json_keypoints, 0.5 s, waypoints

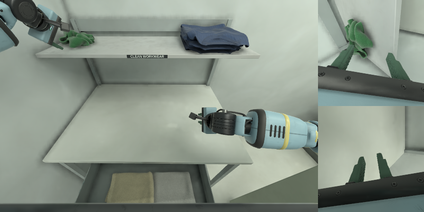R 531 -218 960, 71 1 -70, 70 -1 71, 28. L 722 433 1288, 80 17 -58, -59 39 -70, 75. Base. Head 0 43. Camera 136 0 1415, 73 0 -68, 0 -100 0
{"right": {"points": [445.3, -219.6, 1044.3, 514.1, -218.2, 943.0, 547.6, -218.7, 977.1]}, "left": {"points": [625.9, 412.9, 1357.8, 693.7, 451.9, 1255.2, 749.8, 414.6, 1321.7]}, "base": [0.0, 0.0, 0.000], "head": [0.000, 0.749]}

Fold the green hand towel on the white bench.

{"left": {"points": [641.4, 390.2, 1366.9, 714.3, 451.4, 1280.7, 759.0, 379.8, 1316.5]}}
